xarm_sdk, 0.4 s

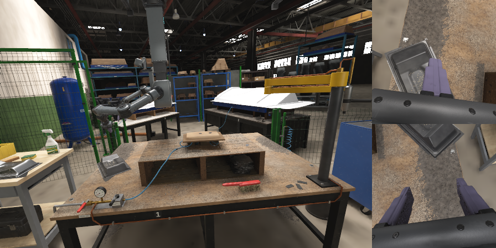R 573 -249 1139, 1 60 -80, 100 -2 -1, 76. L 541 183 1118, 0 -58 -81, -100 -1 1, 0. Base. Camera -155 1727 1507, -4 -97 -24, -100 6 -6
right.set_servo_cartesian([573.4, -248.7, 1138.8, -179.6, -36.6, 88.7])
right.set_gripper_position(687)
left.set_servo_cartesian([541.1, 183.2, 1117.8, 179.3, -35.6, -89.1])
left.set_gripper_position(0)
base.move(0.0, 0.0, 0.0)

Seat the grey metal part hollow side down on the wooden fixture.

right.set_servo_cartesian([578.7, -259.1, 1117.3, -179.8, -33.1, 92.7])
left.set_servo_cartesian([557.3, 177.3, 1116.6, 180.3, -33.1, -87.5])
left.set_gripper_position(1)
